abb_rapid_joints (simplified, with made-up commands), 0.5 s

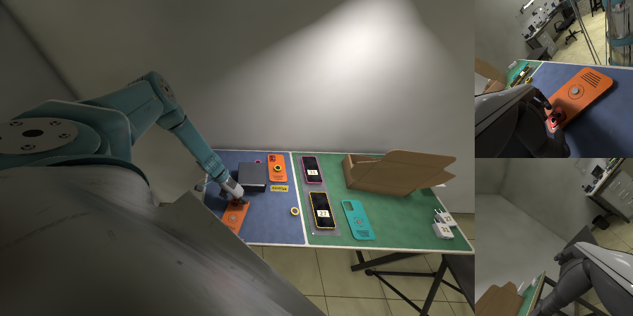R joints -12 32 -12 16 21 87 126, 202 -508 104, 81 57 11, 58 -81 -11, 96, tips 15 -12 123, 21 106 124, 4 106 125. L joints 70 48 -141 84 32 12 27, 313 284 18, -4 4 -100, -36 93 6, 29, tips 16 -17 107, 16 -79 108, 6 -43 74. Torso joints 480. Base. Head 42 52. Camera 80 50 730, 46 41 -79, 67 -74 0
T_ROB_R: MoveAbsJ [-12.5,31.9,-11.5,16.2,21.0,87.1,126.3], v10, fine, tool0;
T_ROB_R: g_MoveTo 96.0;
T_ROB_R: Set_thumb [15.0,-12.0,123.1];
T_ROB_R: Set_index [21.2,105.6,124.3];
T_ROB_R: Set_middle [4.0,106.3,125.3];
T_ROB_L: MoveAbsJ [69.6,47.6,-141.1,83.6,32.4,12.0,26.6], v10, fine, tool0;
T_ROB_L: g_MoveTo 29.1;
T_ROB_L: Set_thumb [16.0,-17.1,106.7];
T_ROB_L: Set_index [15.7,-78.9,107.8];
T_ROB_L: Set_middle [6.2,-43.4,74.2];
Set_torso [479.8];
Set_base [0.0,0.0,0.0];
Set_head [41.9,52.1];

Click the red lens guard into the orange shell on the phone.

T_ROB_R: MoveAbsJ [-12.6,31.9,-11.5,16.4,21.0,87.0,126.3], v10, fine, tool0;
T_ROB_L: MoveAbsJ [69.9,47.2,-142.4,84.2,32.0,6.9,26.7], v50, fine, tool0;
T_ROB_L: g_MoveTo 27.8;
T_ROB_L: Set_thumb [16.5,-17.2,106.7];
T_ROB_L: Set_index [15.7,-76.1,107.3];
T_ROB_L: Set_middle [6.2,-43.5,74.5];
Set_base [0.0,-0.1,0.0];
